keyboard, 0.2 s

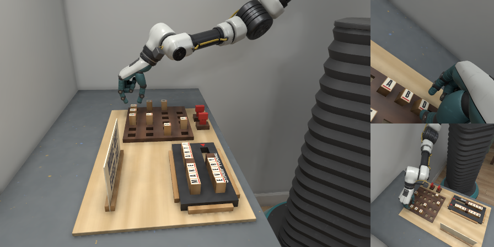R -167 312 791, 0 100 0, -99 0 -12, 16, tips 15 25 125, 15 68 126, 7 43 74, -10 40 66, -22 40 59. Base. Camera 387, 1 45 89, 100 -3 0

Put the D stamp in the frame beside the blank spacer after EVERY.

> x1
